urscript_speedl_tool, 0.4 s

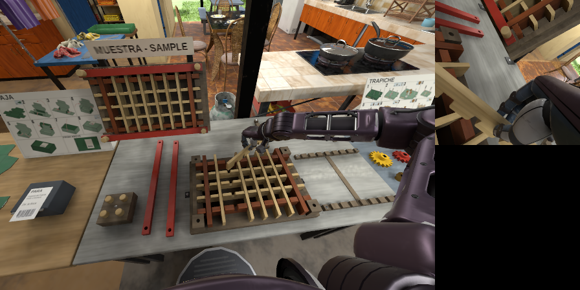R 119 461 380, 4 100 3, -63 0 78, 5, tips 13 29 105, 21 46 106, 5 48 105, -9 36 47, -18 35 42. Base. Camera 600, 0 76 64, 100 0 0

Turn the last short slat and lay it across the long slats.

speedl(in_tool([0.100, -0.042, -0.005, -0.02, 0.01, -0.72]), a=5)
rq_move(255)
set_thumb([0.000, 0.000, 0.000])
set_index([0.000, 0.000, 0.000])
set_middle([0.000, 0.000, 0.000])
set_ring([0.000, 0.000, 0.000])
set_little([0.000, 0.000, 0.000])
set_base([0.000, 0.000, 0.000])
